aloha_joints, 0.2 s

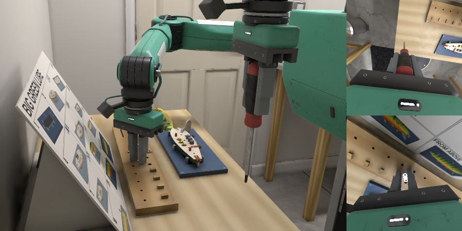R joints 93 14 -98 83 -87 83 -154, 623 2 12, 0 0 -100, 68 -74 0, 15. L joints 124 58 -101 115 114 -98 57, 486 277 230, -1 0 -100, 0 -100 0, 29. Torso joints 571. Base. Camera 747 725 387, -26 -90 -34, -96 27 3
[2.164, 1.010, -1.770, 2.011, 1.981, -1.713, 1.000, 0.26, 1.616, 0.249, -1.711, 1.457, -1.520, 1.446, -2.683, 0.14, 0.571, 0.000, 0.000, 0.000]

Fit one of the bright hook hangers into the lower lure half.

[2.164, 1.009, -1.770, 2.011, 1.982, -1.714, 1.000, 0.17, 1.615, 0.248, -1.711, 1.453, -1.519, 1.446, -2.685, 0.08, 0.571, 0.000, 0.000, 0.000]
